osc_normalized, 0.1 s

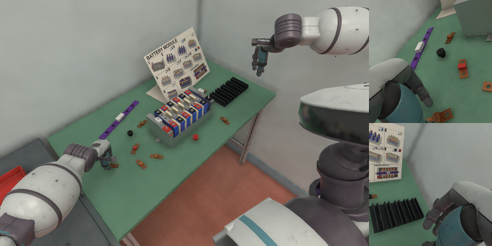R 637 -338 300, -1 0 -100, 84 -55 0, 21, tips 21 37 154, 34 79 155, 9 79 155. L 701 390 39, 0 0 -100, -93 36 0, 15, tips 22 -33 153, 23 -84 154, 8 -54 93. Base. Camera 101 331 850, 58 -32 -75, -50 -87 -2

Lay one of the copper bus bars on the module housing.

[0.000, 0.000, 0.000, 0.000, 0.000, 0.000, 0.64, 0.000, 0.000, 0.000, 0.000, 0.000, 0.000, 0.000, 0.000, 0.000, 0.002, 0.005, -0.041, 0.000, 0.000, 0.000, 0.74, 0.000, 0.000, 0.000, 0.000, 0.000, 0.000, 0.000, 0.000, 0.000, 0.000, 0.000, 0.000]
